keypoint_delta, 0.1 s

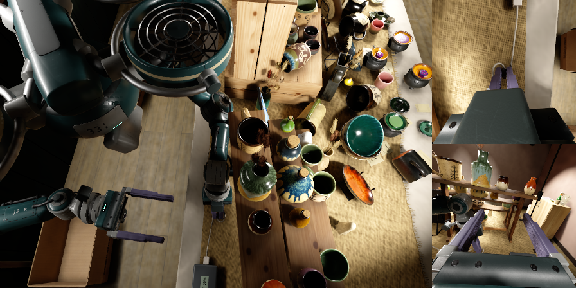R -134 596 87, 99 1 -14, -13 -12 -98, 80. L -19 847 133, -1 95 -31, -100 -1 -1, 10. Camera 863, -3 91 41, 100 3 0

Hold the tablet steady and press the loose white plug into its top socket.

R501500500 L501503500508500500499500500
